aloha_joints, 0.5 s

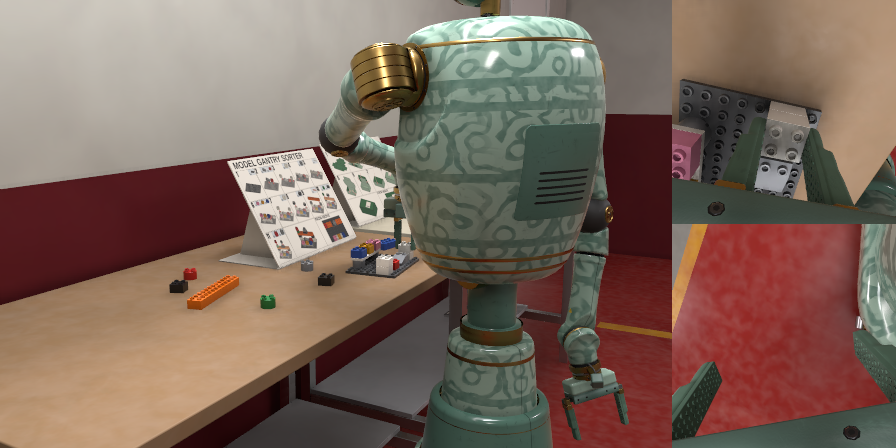R joints 7 21 -107 38 -151 28 -96, -33 -310 538, -26 -14 -96, 30 93 -21, 110. L joints 71 -7 -101 62 99 -88 -133, 423 -81 904, 1 0 -100, -80 -60 -1, 31. Torso joints 442. Base. Camera -1038 936 1301, 86 -48 -19, -49 -87 -1
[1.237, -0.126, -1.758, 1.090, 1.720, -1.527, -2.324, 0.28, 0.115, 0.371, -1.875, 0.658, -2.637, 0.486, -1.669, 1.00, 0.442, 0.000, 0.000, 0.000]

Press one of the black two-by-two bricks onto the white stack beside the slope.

[1.234, -0.127, -1.758, 1.083, 1.718, -1.525, -2.330, 0.39, 0.115, 0.370, -1.875, 0.657, -2.636, 0.485, -1.670, 1.00, 0.442, 0.000, 0.000, 0.000]
